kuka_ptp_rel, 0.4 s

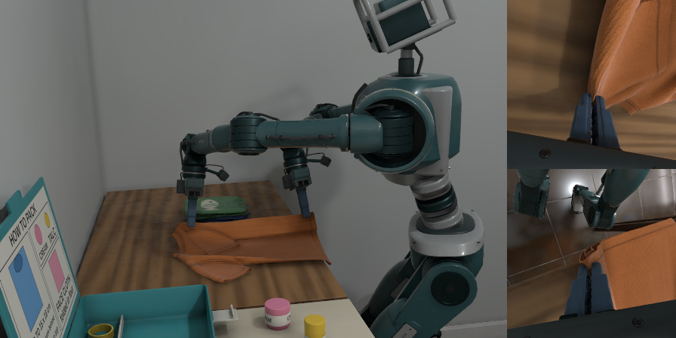R joints 72 37 -90 122 -91 72 -121, 290 -38 58, -25 31 -92, -35 86 38, 3. L joints 89 6 -107 54 89 -86 75, 578 96 58, 2 26 -96, -44 87 23, 4. Torso joints 366. Base. Camera -26 1484 579, 28 -93 -24, -96 -28 -3

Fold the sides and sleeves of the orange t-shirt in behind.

R: PTP_REL {A1 -1.61, A2 2.64, A3 -0.94, A4 -0.45, A5 -1.84, A6 -1.40, A7 -3.36}
R: GRIP(0.6)
L: PTP_REL {A1 -2.58, A2 -4.48, A3 0.06, A4 -7.29, A5 -0.63, A6 0.84, A7 -2.23}
L: GRIP(1.4)
